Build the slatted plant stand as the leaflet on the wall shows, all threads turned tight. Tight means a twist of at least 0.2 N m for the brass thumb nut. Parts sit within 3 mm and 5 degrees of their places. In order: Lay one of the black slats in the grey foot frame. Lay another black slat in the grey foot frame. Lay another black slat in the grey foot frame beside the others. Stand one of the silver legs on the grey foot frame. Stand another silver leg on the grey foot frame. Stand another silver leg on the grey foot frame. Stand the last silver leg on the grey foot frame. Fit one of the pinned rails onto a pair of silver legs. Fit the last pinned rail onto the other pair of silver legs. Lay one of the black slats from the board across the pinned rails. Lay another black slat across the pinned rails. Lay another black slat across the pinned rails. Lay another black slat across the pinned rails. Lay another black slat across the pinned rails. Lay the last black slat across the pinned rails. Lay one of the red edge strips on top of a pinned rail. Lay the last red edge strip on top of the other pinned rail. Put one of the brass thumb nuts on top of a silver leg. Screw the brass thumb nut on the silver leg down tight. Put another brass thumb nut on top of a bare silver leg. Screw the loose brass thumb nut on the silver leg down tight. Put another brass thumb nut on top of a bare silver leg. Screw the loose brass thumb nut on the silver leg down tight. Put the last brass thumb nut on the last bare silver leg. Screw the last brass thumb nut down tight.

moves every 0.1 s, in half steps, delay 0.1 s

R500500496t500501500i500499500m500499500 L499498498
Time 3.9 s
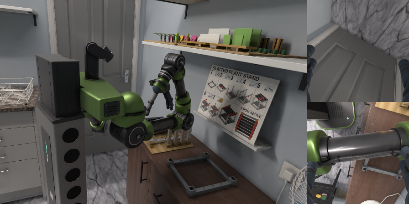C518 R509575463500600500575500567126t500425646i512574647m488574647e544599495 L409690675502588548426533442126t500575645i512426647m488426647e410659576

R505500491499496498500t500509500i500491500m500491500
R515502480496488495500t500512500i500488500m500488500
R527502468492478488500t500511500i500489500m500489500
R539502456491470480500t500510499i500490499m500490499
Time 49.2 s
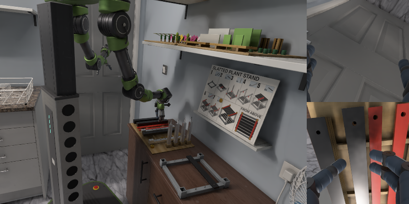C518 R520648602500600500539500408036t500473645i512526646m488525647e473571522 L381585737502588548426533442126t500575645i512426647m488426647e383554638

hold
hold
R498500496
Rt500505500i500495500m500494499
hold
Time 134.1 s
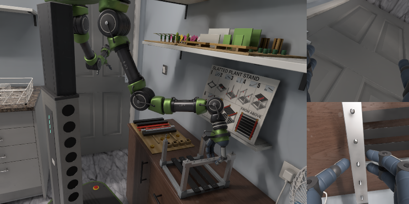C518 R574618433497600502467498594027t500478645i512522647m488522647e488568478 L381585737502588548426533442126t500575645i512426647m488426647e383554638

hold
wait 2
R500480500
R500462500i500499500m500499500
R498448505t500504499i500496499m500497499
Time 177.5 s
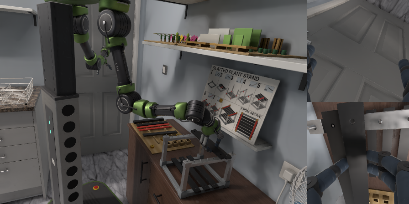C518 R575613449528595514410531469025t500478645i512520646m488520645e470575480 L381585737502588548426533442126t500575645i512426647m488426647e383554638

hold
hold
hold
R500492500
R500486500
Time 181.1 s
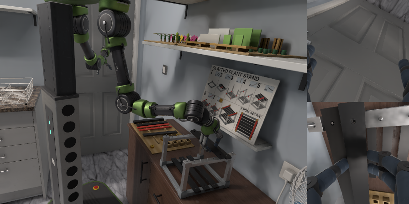C518 R575612450527595512410530468025t500479645i512520646m488520645e470575481 L381585737502588548426533442126t500575645i512426647m488426647e383554638

hold
hold
R499508498
R499516498
hold
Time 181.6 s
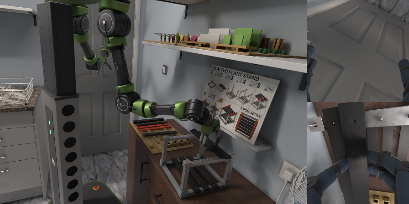C518 R575612450527595512410530468025t500479645i512520646m488520645e470575480 L381585737502588548426533442126t500575645i512426647m488426647e383554638

R499508498
hold
hold
Rt500510497i500493498m500492498
R499502498498500501500t500503499i500497499m500497499
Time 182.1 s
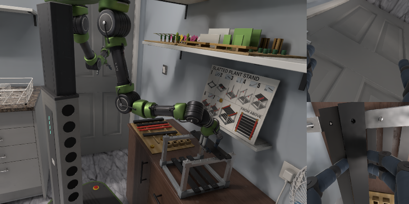C518 R575614450527595512410530468025t500479645i512520646m488520645e470575481 L381585737502588548426533442126t500575645i512426647m488426647e383554638

Rt500499500i500501500m500501500
Rt500498500i500502500m500502500
Rt500497500i500503500m500503500
hold
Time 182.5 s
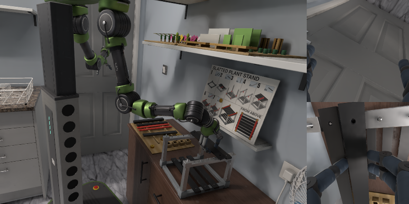C518 R575614450527596511410529468029t500477645i512522646m488523646e470575481 L381585737502588548426533442126t500575645i512426647m488426647e383554638

Rt500498500
Ri500501500m500500499
Rt500499500
Rt500499500
hold
Rm500500501
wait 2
R499484498
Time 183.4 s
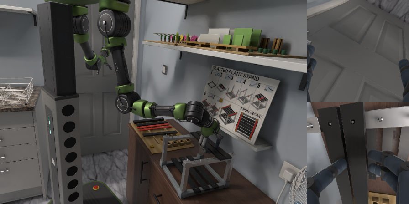C518 R575614450527596511410529468033t500474645i512524646m488524646e470575481 L381585737502588548426533442126t500575645i512426647m488426647e383554638

R498470501
R492464517500496500500i500501500m500501500
R482470537500488500500
R465476569499480503500t500499500m500502500
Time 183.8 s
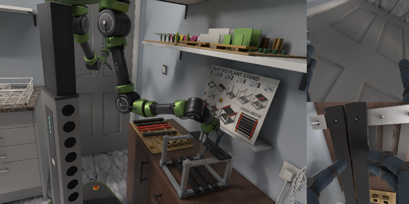C518 R574609452527596512411529466034t500474645i512525646m488524646e469575481 L381585737502588548426533442126t500575645i512426647m488426647e383554638

R455478593498472505500i500501500
R449478611498468505500
R448482618498464505500
R449490620498464505500
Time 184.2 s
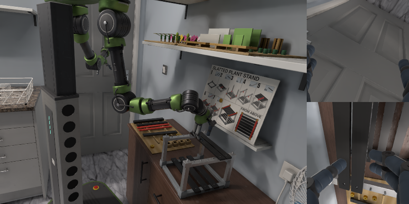C518 R567606467523596514416527453035t500473645i512526646m488525646e465577485 L381585737502588548426533442126t500575645i512426647m488426647e383554638

R451496619496464506500
R454504620496466506500
R454510622498466505500
R457518623497464503500
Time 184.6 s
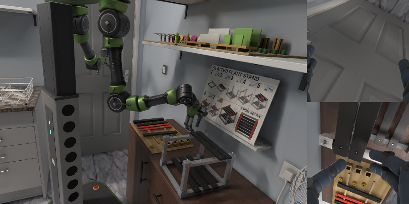C518 R559605488516598515427522435036t500473645i512526646m488526646e458578490 L381585737502588548426533442126t500575645i512426647m488426647e383554638

R461524621497464503500
R463530620497466503500
R464534620497466503500
R464540620497466503500
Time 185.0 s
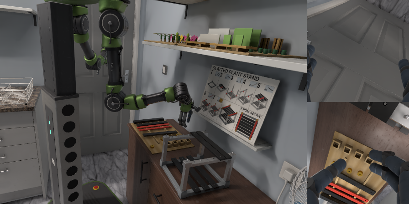C518 R552610510511598516442519421036t500473645i512526646m488526646e453578493 L381585737502588548426533442126t500575645i512426647m488426647e383554638

R466542619496466502500
R465544617496468502500
R465544617495466502500
R465544617495466502500
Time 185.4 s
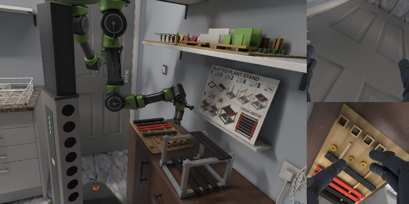C518 R546618533506599514460515409036t500473645i512526646m488526646e452578494 L381585737502588548426533442126t500575645i512426647m488426647e383554638

R464544618496466502500
R461544617496466502500
R460544615496466502500
R458542616496466502500
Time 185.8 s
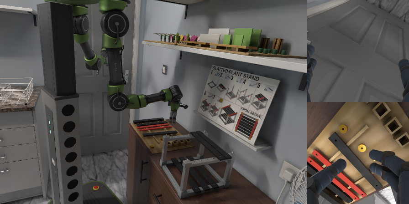C518 R539626554502599511480511403036t500473645i512526646m488526646e455578496 L381585737502588548426533442126t500575645i512426647m488426647e383554638

R456542615496466502500
R454538616496466500500
R452536616496466500500
R449536615496466500500
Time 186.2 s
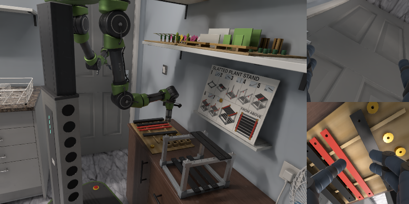C518 R532633574500600507500507400036t500473645i512526646m488526646e461577502 L381585737502588548426533442126t500575645i512426647m488426647e383554638

R448534614496466500500
R446534613496466500500
R446532613495466498500
R444530613495468498500
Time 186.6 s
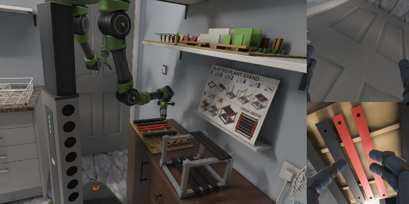C518 R524639592499600504518504402036t500473645i512526646m488526646e466575510 L381585737502588548426533442126t500575645i512426647m488426647e383554638

R444528609495468498500
R451524595497472499500
R461522573499478498500
R476518544500486500500
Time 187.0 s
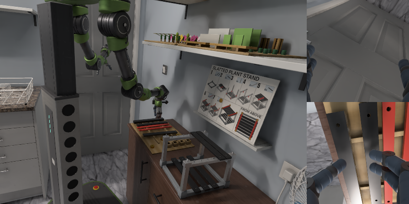C518 R515644610500600500535500406036t500473645i512526646m488526646e471571523 L381585737502588548426533442126t500575645i512426647m488426647e383554638

R487514519
R497508503
hold
hold
